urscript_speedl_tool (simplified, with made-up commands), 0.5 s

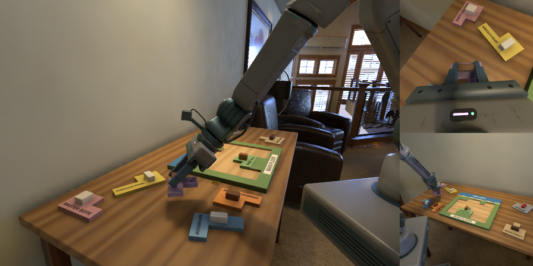R -64 262 494, -67 74 -8, -12 0 99, 35. Camera 347, 0 27 96, 100 -1 0

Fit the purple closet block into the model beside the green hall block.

speedl(in_tool([-0.109, 0.109, -0.105, 0.47, 0.00, -0.50]), a=5)
rq_move(197)
